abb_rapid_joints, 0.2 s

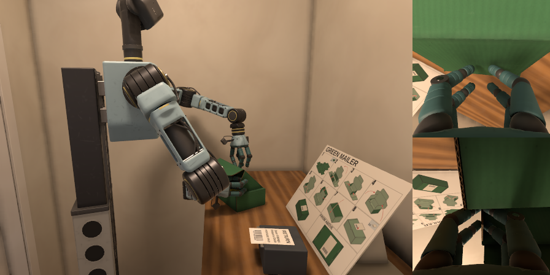R joints 29 26 -97 96 -61 -80 24, 444 -41 885, 99 9 -9, -9 100 5, 0, tips 19 -5 131, 19 8 130, -19 8 131, -19 -5 131. L joints 81 33 -100 90 86 -66 -25, 496 86 930, 3 -17 -98, -13 98 -18, 22, tips 19 19 131, 19 -19 131, -19 -19 131, -19 19 131. Torso joints 781. Base. Camera 19 -887 1260, 30 94 -19, 95 -31 -1
T_ROB_R: MoveAbsJ [28.9,26.5,-97.1,95.5,-60.8,-79.6,23.9], vmax, fine, tool0;
T_ROB_R: g_MoveTo 0.0;
T_ROB_R: Set_thumb [18.6,-5.0,130.6];
T_ROB_R: Set_index [18.6,8.4,130.2];
T_ROB_R: Set_middle [-18.6,8.3,130.6];
T_ROB_R: Set_ring [-18.6,-5.4,130.6];
T_ROB_L: MoveAbsJ [81.2,32.8,-99.7,90.2,86.3,-66.3,-24.6], vmax, fine, tool0;
T_ROB_L: g_MoveTo 22.1;
T_ROB_L: Set_thumb [18.7,19.4,131.2];
T_ROB_L: Set_index [18.6,-18.9,130.7];
T_ROB_L: Set_middle [-18.6,-19.0,131.0];
T_ROB_L: Set_ring [-18.6,18.9,131.4];
Set_torso [780.7];
Set_base [0.0,0.0,0.0];

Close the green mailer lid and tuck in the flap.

T_ROB_R: MoveAbsJ [28.7,26.5,-97.4,95.4,-61.7,-80.1,24.4], vmax, fine, tool0;
T_ROB_R: Set_thumb [18.6,-0.5,128.6];
T_ROB_R: Set_index [18.6,2.4,127.7];
T_ROB_R: Set_middle [-18.6,-0.7,126.1];
T_ROB_R: Set_ring [-18.6,0.6,127.6];
T_ROB_L: MoveAbsJ [81.2,32.8,-99.7,90.2,86.3,-66.3,-24.5], vmax, fine, tool0;
T_ROB_L: g_MoveTo 22.4;
T_ROB_L: Set_thumb [18.7,19.2,131.2];
T_ROB_L: Set_index [18.6,-19.0,130.7];
T_ROB_L: Set_middle [-18.6,-19.8,131.3];
T_ROB_L: Set_ring [-18.6,19.7,131.4];
Set_base [-0.1,0.0,0.0];
